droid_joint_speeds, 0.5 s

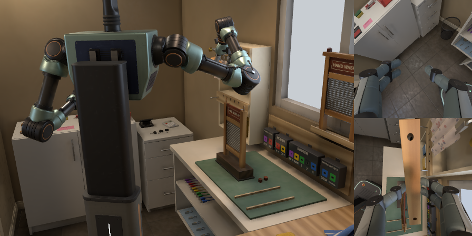R joints 32 56 117 62 -110 79, 512 -402 526, 45 2 -89, 52 -82 25, 24, tips 0 -21 145, 12 20 146, -12 20 146. L joints -24 16 132 0 -72 84, 418 307 242, 60 14 -79, -19 -93 -31, 49, tips 0 33 145, 12 -33 146, -12 -33 146. Torso joints 930. Base. Camera -1218 -477 803, 94 18 -30, 17 -98 -3

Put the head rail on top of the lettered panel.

[-0.33, 0.28, 0.00, 0.20, 0.10, 0.10, 0.93, 0.000, 0.000, 0.000, 0.000, 0.000, 0.000, 0.000, 0.000, 0.000, 0.00, 0.00, 0.00, 0.00, 0.00, 0.00, 0.61, 0.000, 0.000, 0.000, 0.000, 0.000, 0.000, 0.000, 0.000, 0.000, 0.000, 0.000, 0.000, 0.000]
